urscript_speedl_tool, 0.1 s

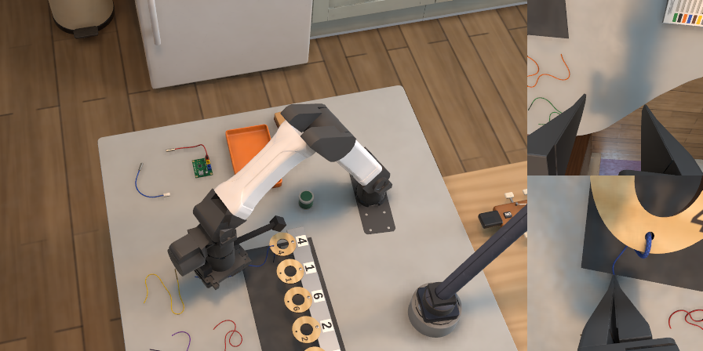R -44 1425 741, 1 100 0, 61 -1 -79, 0. L -3 1330 293, 0 100 1, 11 1 -99, 75. Camera 1438, 0 83 56, 100 0 0

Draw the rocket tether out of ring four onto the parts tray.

speedl(in_tool([0.032, 0.003, -0.014, 0.00, 0.14, 0.00]), a=5) # right
rq_move(255) # right
speedl(in_tool([0.000, 0.000, 0.000, 0.00, 0.00, 0.00]), a=5) # left
rq_move(0) # left
